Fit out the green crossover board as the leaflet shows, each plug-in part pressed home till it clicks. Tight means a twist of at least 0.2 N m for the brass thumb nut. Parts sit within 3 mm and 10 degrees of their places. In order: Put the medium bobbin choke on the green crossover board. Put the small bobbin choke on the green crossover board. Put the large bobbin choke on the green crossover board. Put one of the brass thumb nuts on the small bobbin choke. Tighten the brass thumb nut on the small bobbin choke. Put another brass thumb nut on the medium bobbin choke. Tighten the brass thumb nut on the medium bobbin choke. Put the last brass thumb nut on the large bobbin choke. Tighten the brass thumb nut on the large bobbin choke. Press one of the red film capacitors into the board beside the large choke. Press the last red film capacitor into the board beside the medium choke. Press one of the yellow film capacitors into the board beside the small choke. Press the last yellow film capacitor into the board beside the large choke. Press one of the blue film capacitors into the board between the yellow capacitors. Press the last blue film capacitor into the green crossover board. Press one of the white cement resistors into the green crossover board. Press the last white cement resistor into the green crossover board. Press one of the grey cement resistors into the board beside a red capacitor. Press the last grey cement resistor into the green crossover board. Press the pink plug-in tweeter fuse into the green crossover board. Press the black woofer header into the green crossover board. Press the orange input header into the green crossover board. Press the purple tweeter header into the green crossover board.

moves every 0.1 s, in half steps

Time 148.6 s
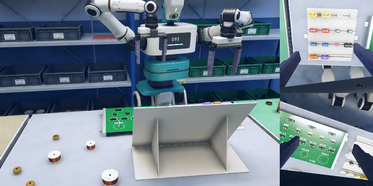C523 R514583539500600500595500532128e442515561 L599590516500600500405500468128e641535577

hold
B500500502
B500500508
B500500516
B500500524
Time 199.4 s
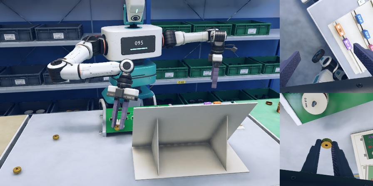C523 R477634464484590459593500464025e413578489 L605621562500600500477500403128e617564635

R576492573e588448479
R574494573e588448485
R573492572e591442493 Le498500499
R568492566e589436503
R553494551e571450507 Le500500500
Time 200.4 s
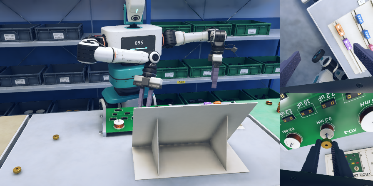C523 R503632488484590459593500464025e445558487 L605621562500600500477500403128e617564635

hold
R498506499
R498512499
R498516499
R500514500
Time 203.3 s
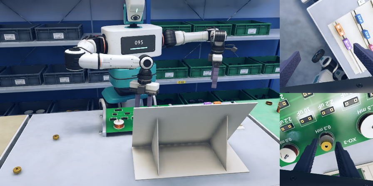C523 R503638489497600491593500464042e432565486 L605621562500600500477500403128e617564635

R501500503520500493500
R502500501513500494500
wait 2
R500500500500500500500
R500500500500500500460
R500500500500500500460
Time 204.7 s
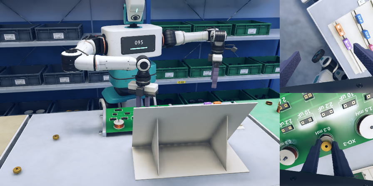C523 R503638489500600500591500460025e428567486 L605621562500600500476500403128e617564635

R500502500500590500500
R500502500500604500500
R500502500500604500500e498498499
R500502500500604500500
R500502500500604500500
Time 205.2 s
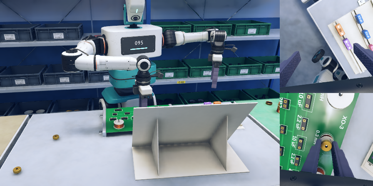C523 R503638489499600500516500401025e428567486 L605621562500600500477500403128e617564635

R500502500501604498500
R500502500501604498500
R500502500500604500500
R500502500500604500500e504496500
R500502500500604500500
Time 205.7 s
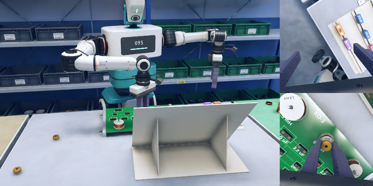C523 R503638489500600500425500434025e428567486 L605621562500600500477500403128e617564635

R500502500500604500500
R500502500500604500500
R500502500500604500500
R500502500500604500500
R500502500500604500500e498494499
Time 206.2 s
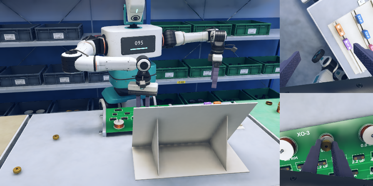C523 R503638489500600500404500528025e428568486 L605621562500600500477500403128e617564635

R500502500500604500500
R500502500500604500500
R500502500501604498500
R500502500501596498511
R500502500500552500500
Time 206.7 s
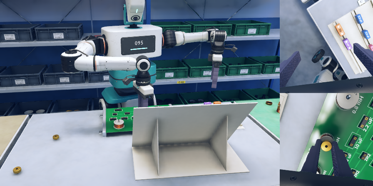C523 R503638489500600500464500593025e428568486 L605621562500600500477500403128e617564635

R499502502500498500500
R499502502500446500500
R499502502500410500500
R501500498500396500500
R501500498500394500500
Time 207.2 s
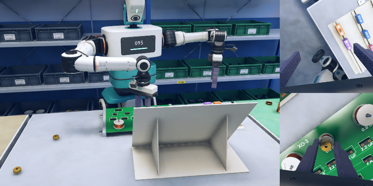C523 R503638489500600500414500550036e428568486 L605621562500600500477500403128e617564635

R500500500500392500500
R500500500500392500500e504492500
R502500501500394500500
R500498500498394499500
R500500500500394500500
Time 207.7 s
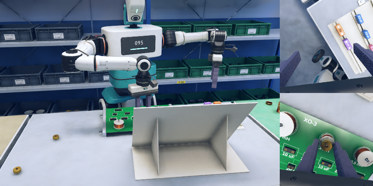C523 R503638489500600500413500452036e428567486 L605621562500600500476500403128e617564635

R500500500500394500500
R500500500500394500500
R498500499500394500500
R500500500500394500500
R500500500500394500500
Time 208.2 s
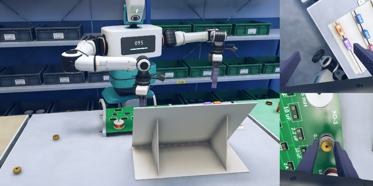C523 R503638489500600500496500400036e428568486 L605621562500600500477500403128e617564635

R500500500500394500500e498492499
R500500500500394500500
R500500500500394500500
R500500500500394500500
R500500500500394500500
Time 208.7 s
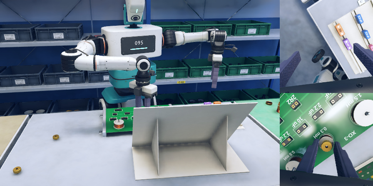C523 R503638489500600500583499445036e428567486 L605621562500600500477500403128e617564635

R500500500500392500500
R500500500500392500500
R500500500500394500500
R500500500499394502500
R500500500499394502500e503494499
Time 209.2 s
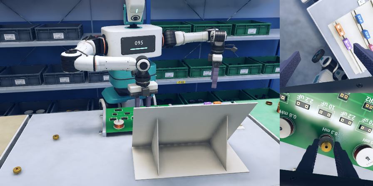C523 R503638489500600500594500534036e428567486 L605621562500600500477500403128e617564635

R500500500500394500500
R501500498500394500500
R500500500500394500500
R502500501500400500464
R500500500500436500500
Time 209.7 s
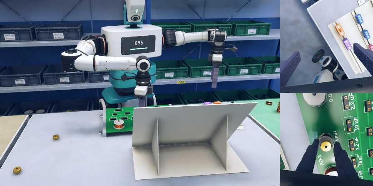C523 R503638489500600501521499598036e428567486 L605621562500600500477500403128e617564635

R500500500500474500500
R500500500500492500500
hold
hold
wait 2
R499500502500546500500
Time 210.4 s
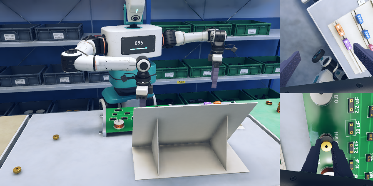C523 R503638489500600501509499600025e428567486 L605621562500600500477500403128e617564635

R500500500500594500500e501494498
R500500500500608500500
R500500500500608500500
R500500500500608500500
R499500502500608500500
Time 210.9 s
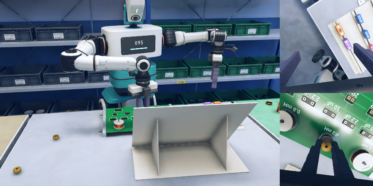C523 R503638489500600500592500538025e428567486 L605621562500600500476500403128e617564635

R500500500500608500500
R500500500500608500500
R500502500500610500500e503494499
R500502500500610500500
R500502500500608500500
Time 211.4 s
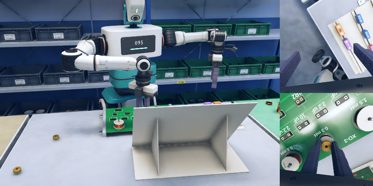C523 R503638489500600499579500439025e428566486 L605621562500600500477500403128e617564635

R500502500500608500500
R500502500500608500500
R500502500501608498500
R500502500501608498500
R500502500500608500500e503494499
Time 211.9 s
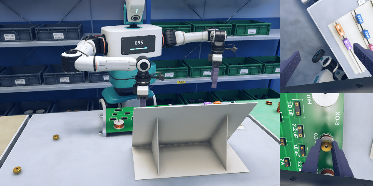C523 R503638489500600500487500401025e428568486 L605621562500600500477500403128e617564635

R500502500500610500500
R500502500500610500500
R500502500500608500500
R500502500500608500500
R500502500500608500500
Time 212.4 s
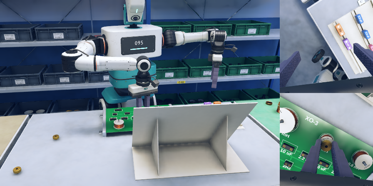C523 R503638489499600500408500462025e428567486 L605621562500600500477500403128e617564635

R500502500500608500500
R500502500500608500500
R500502500500608500500
R500502500500608500500e498494499
R500502500500610500500
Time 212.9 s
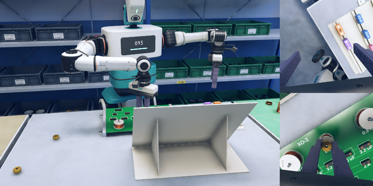C523 R503638489500600500421500561025e428567486 L605621562500600500476500403128e617564635

R500502500500610500500
R499502502500600500511
R499502502500554500500
R499502502500500500500
R500500500498446499500
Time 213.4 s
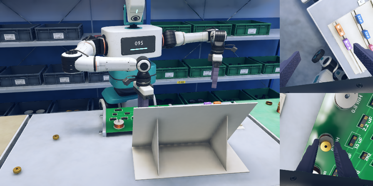C523 R503638490500600500456500590036e428568486 L605621562500600500477500403128e617565635

R501498498498410499500
R500500500500396500500
R500500500500394500500
R500500500500394500500
R500500500500394500500
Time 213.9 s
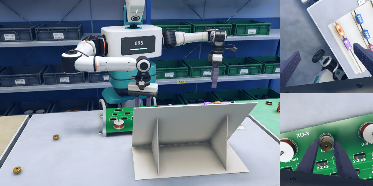C523 R503638489500600500402500522036e428568486 L605621562500600500476500403128e617565635

R500500500500394500500e500492500
R500500500500394500500
R500500500500394500500
R500500500500394500500
R501500498500392500500
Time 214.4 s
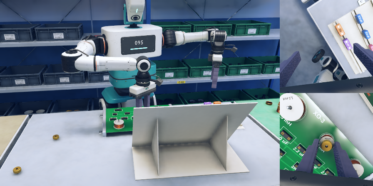C523 R503638489500600500439500421036e428567486 L605621562500600500476500403128e617564635

R500500500500392500500
R500500500500394500500
R500500500500394500500
R500500500500394500500
R500500500500394500500e498494499
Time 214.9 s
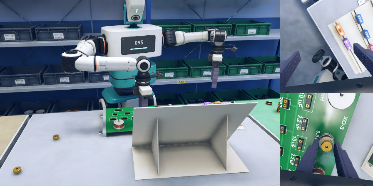C523 R503638489500600500536500407036e428568486 L605621562500600500477500403128e617564635

R500500500500394500500
R500500500500394500500
R500500500500394500500
R500500500500394500500
R500500500500394500500
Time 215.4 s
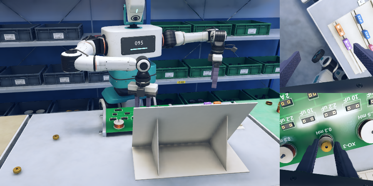C523 R503638489500600500599500483036e428567486 L605621562500600500477500403128e617564635

R500500500500394500500
R500500500500394500500e503494499
R500500500499394502500
R500500500499394502500
R500500500500394500500
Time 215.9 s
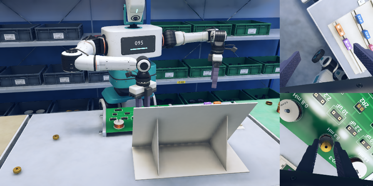C523 R503638489500600500566500575036e428567486 L605621562500600500477500403128e617564635

R500500500500394500500
R500500500500400500464
R502500501500436500500
R500500500500474500500
R500500500500492500500
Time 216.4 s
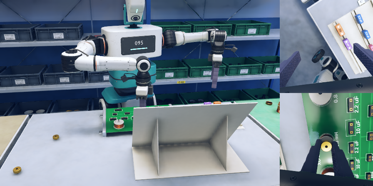C523 R503638489500600500511500599025e428567486 L605621562500600500476500403128e617564635

hold
hold
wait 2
R499500502500546500500
R499500502500594500500e501494498
R499500502500608500500
